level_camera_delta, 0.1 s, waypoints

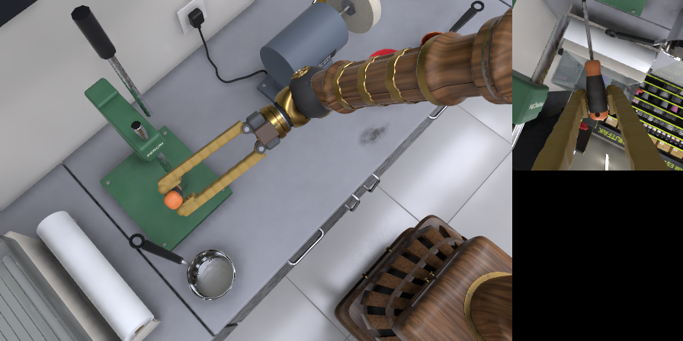R -189 729 218, -81 20 -55, 56 53 -64, 31. Camera 968, -5 94 34, 100 5 0

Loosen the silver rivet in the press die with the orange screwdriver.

R500500500500500500469
